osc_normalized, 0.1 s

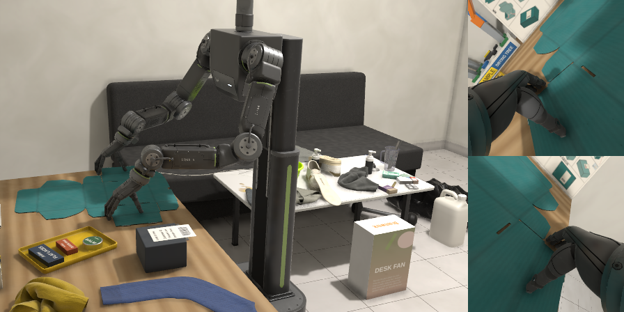R 512 -151 794, -5 1 -100, 99 -12 -6, 81, tips 13 -10 103, 18 89 104, 3 90 105, -11 90 102, -24 88 86. L 560 248 794, -6 1 -100, -99 12 6, 81, tips 13 10 103, 18 -89 104, 3 -91 104, -11 -90 102, -24 -88 86. Base. Camera 923 1803 1499, -41 -86 -31, -91 42 3

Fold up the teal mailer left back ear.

[0.000, -0.003, -0.002, 0.000, 0.000, 0.000, -1.00, 0.000, 0.000, 0.000, 0.000, 0.000, 0.000, 0.000, 0.000, 0.000, 0.000, 0.000, 0.000, 0.000, 0.000, 0.000, 0.000, 0.000, 0.000, 0.000, 0.000, 0.000, -1.00, 0.000, 0.000, 0.000, 0.000, 0.000, 0.000, 0.000, 0.000, 0.000, 0.000, 0.000, 0.000, 0.000, 0.000, 0.000, 0.000, 0.000, 0.000]
